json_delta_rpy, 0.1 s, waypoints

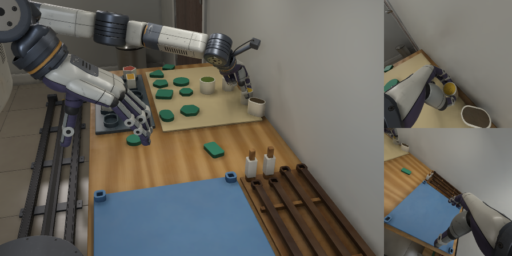R 371 -414 273, 0 0 -100, 100 0 0, 96, tips 15 -12 123, 21 106 124, 4 106 125, -13 107 122, -28 104 102. L 809 133 50, 37 -13 -92, -34 -94 0, 32, tips 15 -23 124, 24 -70 125, 6 -70 125, -10 -40 64, -21 -39 58. Base. Camera 397 -931 582, 18 84 -51, 98 -21 -1

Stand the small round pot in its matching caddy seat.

{"right": {"position": {"x": -0.2, "y": 0.2, "z": -0.5}}, "left": {"position": {"x": -0.1, "y": -0.5, "z": 0.7}, "rotation": {"roll": 0.1, "pitch": 0.1, "yaw": -0.6}, "grip": 0.17, "thumb": {"thumb_x": 4.9, "thumb_y": -39.9, "thumb_z": -16.8}, "index": {"index_x": -3.2, "index_y": 18.8, "index_z": -5.7}, "middle": {"middle_x": -0.9, "middle_y": 18.8, "middle_z": -7.7}, "ring": {"ring_x": 0.0, "ring_y": 0.0, "ring_z": -1.7}, "little": {"little_x": 1.1, "little_y": 0.0, "little_z": -1.9}}, "base": {"forward": 0.0, "left": 0.6, "turn_left": 0.0}}
